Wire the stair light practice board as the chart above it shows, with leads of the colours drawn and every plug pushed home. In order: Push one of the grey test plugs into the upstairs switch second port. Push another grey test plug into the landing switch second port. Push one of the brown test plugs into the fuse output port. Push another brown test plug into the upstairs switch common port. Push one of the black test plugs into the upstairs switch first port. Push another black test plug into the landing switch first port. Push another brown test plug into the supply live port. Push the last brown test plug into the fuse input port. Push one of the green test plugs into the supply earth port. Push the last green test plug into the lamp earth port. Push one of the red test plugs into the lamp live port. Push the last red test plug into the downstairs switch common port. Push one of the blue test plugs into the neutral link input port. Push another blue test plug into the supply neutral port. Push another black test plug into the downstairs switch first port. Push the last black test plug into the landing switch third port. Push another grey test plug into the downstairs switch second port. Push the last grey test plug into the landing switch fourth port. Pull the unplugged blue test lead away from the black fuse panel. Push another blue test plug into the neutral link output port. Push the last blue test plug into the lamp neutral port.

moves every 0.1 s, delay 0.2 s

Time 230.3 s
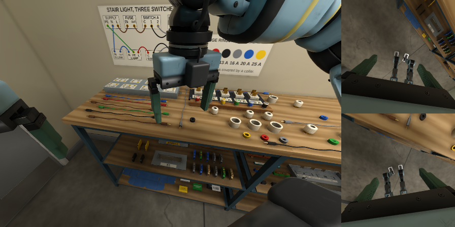C539 R505541303499600500592500538110e580504308 L436545273500600500592500539110e379508224 E477538

hold
R500497500e497507505 L500497500e499504504
R500490499e492515513 L500490500e498508509
R500482499e488515515 L500482500e499505512
R500475500501500500500e486510512 L500475500501500501500e501499511
R500474500e485505509 L500474499e503496510
R500476500e488499505 L500476499e503493508
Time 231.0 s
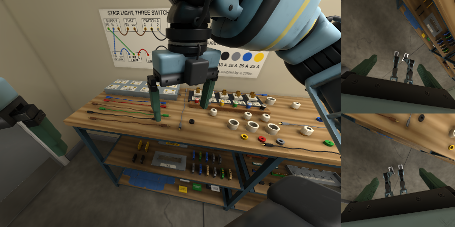C539 R505539304499600501592500538110e575515314 L436543274500600501592500539110e378515230 E477538

R500479500500500500500e494491501 L500479500e502491505
R500481500e498485499 L500481501e503491505
R500483500e501482497 L500483500e503492505
R499489501e503484497 L500489501e502495503
R499498501499500500500 L499498501499500499500e501502503
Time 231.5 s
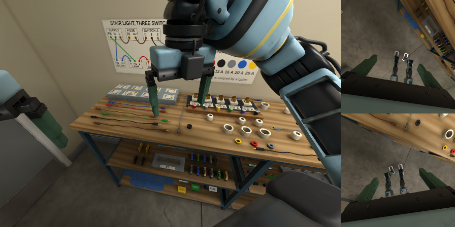C539 R503539307499600501592500538110e570522319 L434544278500600501592500539110e378523237 E477538

hold
hold
hold
hold
hold
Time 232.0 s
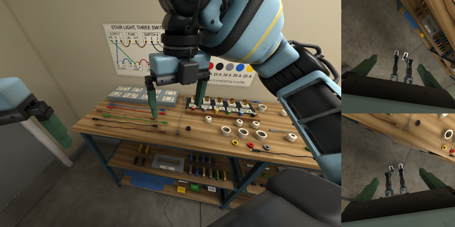C539 R503542309499600500592501538110e571523319 L434546279500600500592499539110e378527238 E477538

hold
R499500498498501501500
R497500495497501502500
R496501493496502503500
R494501491494503504500e504498499
R493500488492504505500e507499499
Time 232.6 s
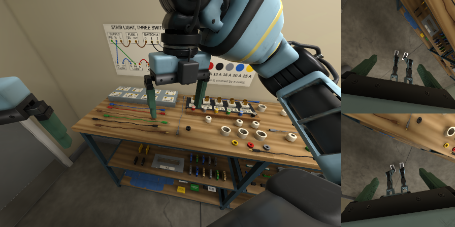C539 R501542307497600496593505537110e571523319 L434546279500600500592499539110e378527238 E477538

R492499486490504506500e505499499
R491499483488505507500e505503500
R490496481487506508500e508501499
R489495479485507508500e509502499
R488492477483509508500e508502499
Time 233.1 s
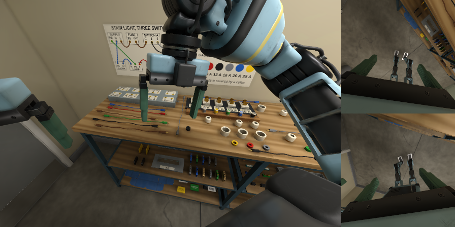C539 R497542299484596478594522526110e574524319 L434547279500600500592499539110e378527238 E477538

R487489476481510508500e510503499
R486485476479511508500e511501498
R486481477476513508500e512503498
R485476478474514507500e512503498
R485471481472515507500e512501497
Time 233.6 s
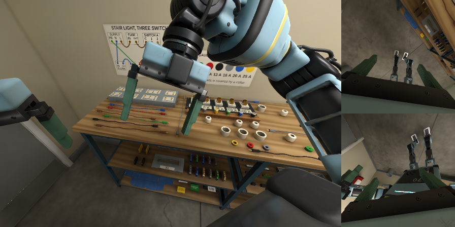C539 R490535286463579451592540495110e579524318 L434546279500600500592499539110e378527238 E477538

R485467484470516506500e514503497
R485463489468517505500e514504497
R486459496466518504500e515506497
R486457503464518503500e514506497
R487457511462519503500e515503495
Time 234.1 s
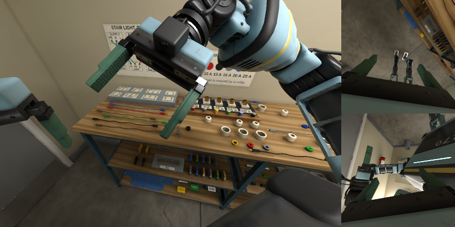C539 R482516279438539432579531447110e586526317 L434546279500600500592499539110e378527238 E477538

R488457520461519502500e515503495
R490459529459519500500e515504495
R492463538458519500500e516506495
R495469546457520499500e516505494
R498476552455520499500e515506494
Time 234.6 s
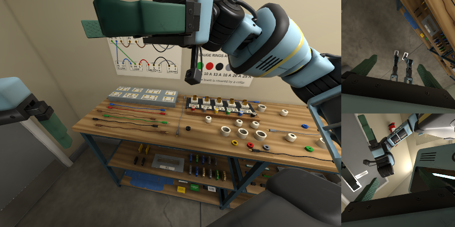C539 R476494292415490448553479418110e594528314 L434546279500600500592499539110e378527238 E477538

R501484557455519499500e516505493
R504494560455518498500
R508503560455518497500
R511512558455518497500
R513522555456518497500
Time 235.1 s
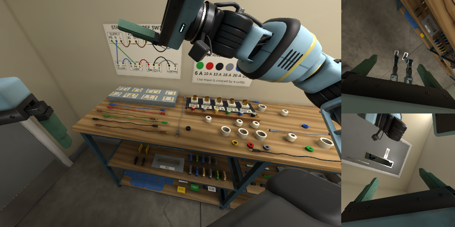C539 R477487322405470499526418450110e602529310 L434546279500600500592499539110e378527238 E477538

R515532550457518496500e509503495
R517540543457518495500
R520547536458517494500
R523552528460517493500
R526553519462517492500
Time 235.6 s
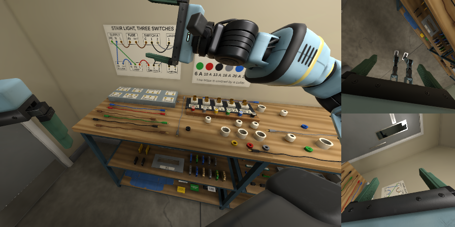C539 R486507347411497545514403521110e607531308 L434547279500600500592499539110e378527238 E477538

R528555511463517492500
R529555504465516491500
R530553496467515491500
R530549490469514490500e506497494
R530546485471513489500
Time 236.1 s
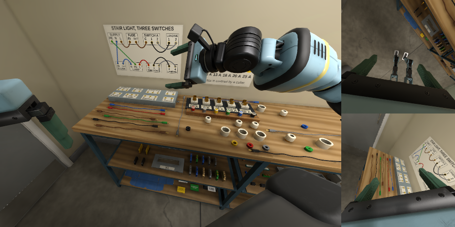C539 R501536352430544556517434574110e612532304 L434547279500600500592499539110e378527238 E477538

R530541480474512489500
R530536478476511489500
R528531477477510490500
R526527476479509490500
R524522476482508490500
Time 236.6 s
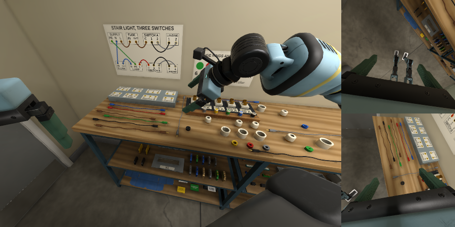C539 R517557341452579538527472592110e615532301 L434547279500600500592499539110e378527238 E477538

R522518477484507491500
R520514479486505492500
R517511482488504493500e501496497
R514508485490504493500
R511506487493503495500
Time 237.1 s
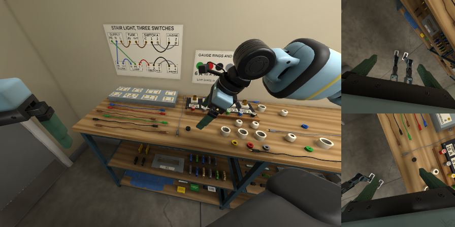C539 R528566329469594518535494593110e617532299 L434547279500600500592499539110e378527238 E477538

R508504490495502496500
R506503494496501497500
R503501498
hold
R500500500
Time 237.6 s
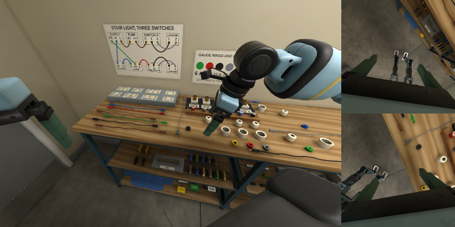C539 R532568325476597510538500592110e618532299 L434546279500600500592499539110e378527238 E477538

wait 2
L498502500501502500460
L495505499501504500460e495499492
L490510497502508500460e491498485
L485513496504511501460e485499476
L481516495505514500460e483500470
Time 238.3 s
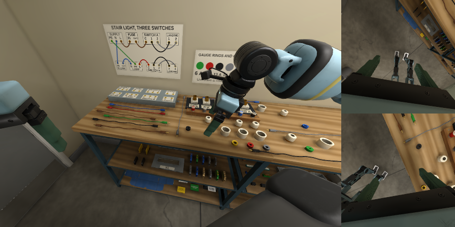C539 R532568325476597510538500593110e618531299 L432549279500600502595499533080e376526235 E477538

L479518494506517500460e482503466
L478521494506518500472e484509468
L479521495506518500500e485515470
L479520495506517500500
L478520494506517500500
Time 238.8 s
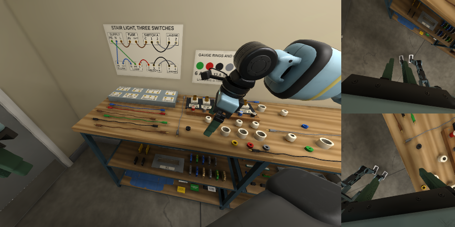C539 R532568325476597510538500593110e618532299 L421559276502599513600497503023e367530218 E477538

L478519494506518500500
L479519495506517501500
L482518495505515501500
L485515496504513500500
L489510497503510500500
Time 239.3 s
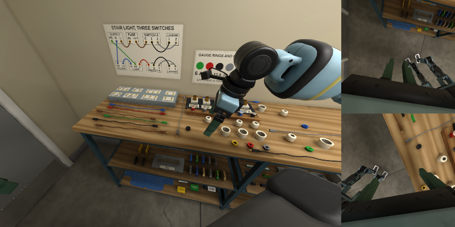C539 R532568325476597510538500593110e618532299 L409569273507597522596499472023e362539202 E477538

L493506498502506500500
L496503499
hold
hold
hold
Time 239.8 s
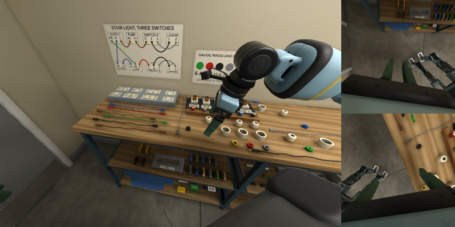C539 R532568325476597510538500592110e618532299 L406572272510597524593500462023e361541196 E477538

hold
E509501
E532506
E561511
E581514
E579513
E556509
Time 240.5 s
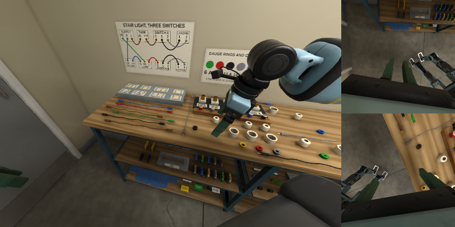C540 R547567319478597514552500586110e627531280 L414572286513597522586500449023e358541217 E486540

hold
hold
hold
hold
hold
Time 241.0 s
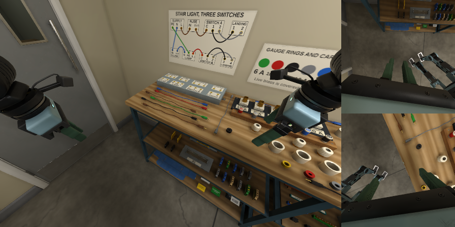C542 R567566305482597518571500571110e637530248 L430571305518597519571500430023e360540252 E500542

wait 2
B500499499
B500497498
B501494497
B501492496
B501490495
B501487493
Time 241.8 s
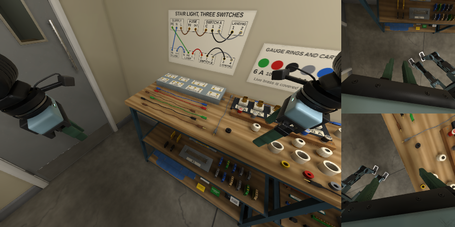C542 R568566305482597518571500571110e637530248 L430571305518597518571500430023e360540252 E500542

B501485492
B502483490
B502480489
B502478488
B502476487
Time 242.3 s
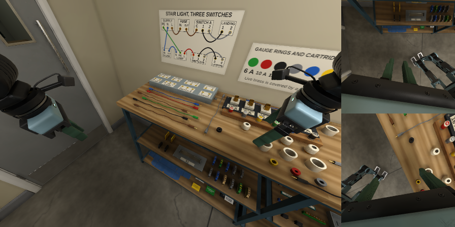C542 R568566305482597518571500571110e637530248 L431571305518597518571500430023e360540252 E500542

B502475486
B503473485
B503471484
B503469483
B503468482
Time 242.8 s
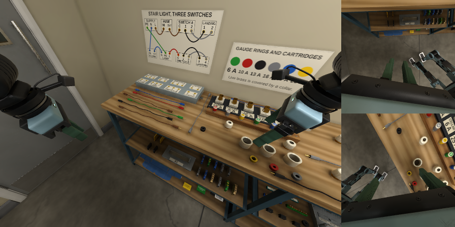C542 R568566305482597518571500571110e637530248 L431571305518597518571500430023e360540252 E500542

B503466482
B503465481
B503464480
B503463479
B503461479
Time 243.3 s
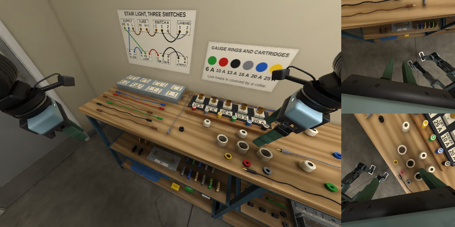C542 R568566305482597518571500571110e637530248 L430571305518597518571500430023e360540252 E500542

B503461479
B503460478
B503460478
B504460478
B504459478
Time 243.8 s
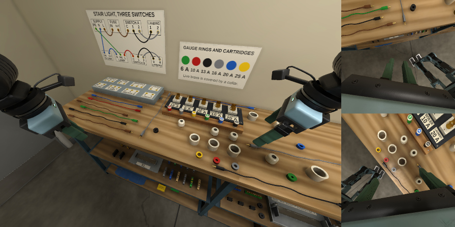C542 R568566305482597518571500571110e637530248 L430571305518597518571500430023e360540252 E500542

B503459477
B503459477
B503460478
B504460478
B504460478
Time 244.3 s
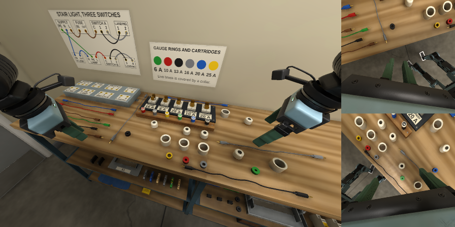C542 R568566305482597518571500571110e636530248 L430571305518597518571500430023e360540252 E500542

B503461479
B503462480
B503463480
B503464480
B503465480
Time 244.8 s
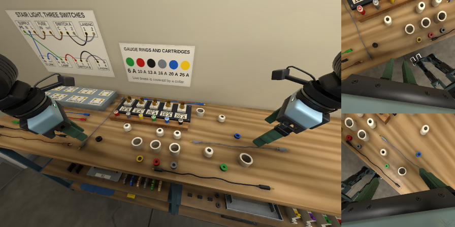C542 R568566305482597518571500571110e637530248 L430571305518597518571500430023e360540252 E500542

B503467481
B503468482
B503469484
B503471485
B502473485
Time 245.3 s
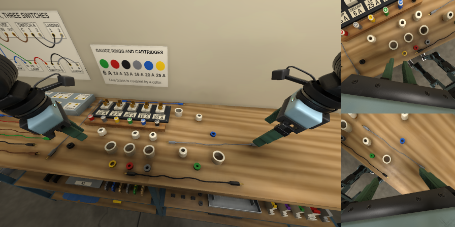C542 R568566305482597518571500571110e637530248 L430571305518597518571500430023e360540252 E500542

B502475486
B502477487
B502479488
B502481489
B502483491
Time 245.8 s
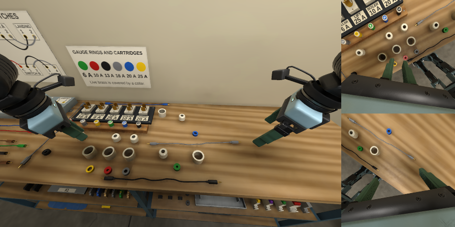C542 R568566305482597518571500571110e636530248 L430571305518597518571500430023e360540252 E500542

B501485492
B501488494
B501490495
B501493496
B501495497
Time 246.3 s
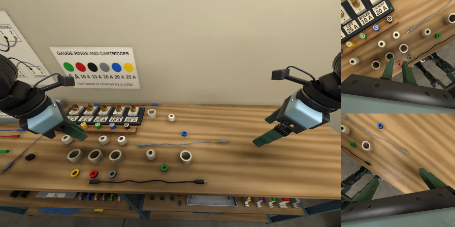C542 R568566305482597518571500571110e636530248 L430571305518597519571500430023e360540252 E500542

hold
hold
hold
R499501502500498500460 L502501501499501501500
R499504504500496499460 L505503502498502504500
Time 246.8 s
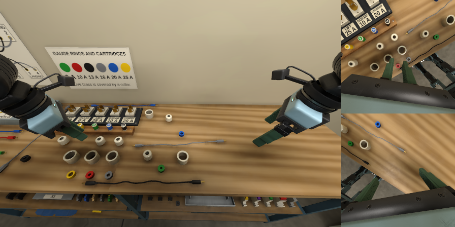C542 R568566305482597518571500571110e637530248 L430571305518597518571500430023e360540252 E500542

R499507507499493498460 L509505503497504506500
R498509509499490498460 L511506504497506509500
R496511512499487498460 L515508506495507511500
R496513514499485497462 L518509507494508513500
R496515515499484497500 L519510508494509514500
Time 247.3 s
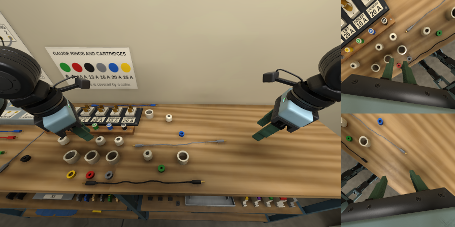C542 R566570309482597515559499581047e635530253 L436574307507599512564505424023e367539264 E500542

R496515516499483497500 L518510508494509514500e531491533
R495514515499483497500 L518510507494509513500e532485529
R495514515499483497500 L518509507494509513500e535481527
R496514515499483497500 L519509507494509514500e538482526
R497515516499484496500 L519509508494509514500e540484524
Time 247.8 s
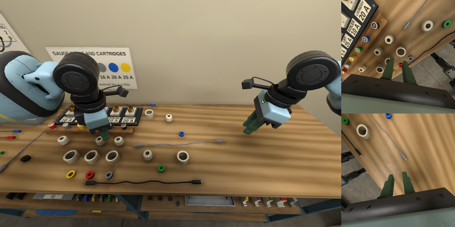C542 R564578318485599506528498596024e629532262 L446579311479598500547510412023e384533281 E500542

R496515516499484496500 L519509508493509514500e541483521
R496514515499484497500 L518509508493509514500e544484519
R497511513499486498500 L518508509494509513500e544485516
R497509510500489498500 L519508508494509513500e545488513
R498507507500492498500 L519507509494509513500e547490511
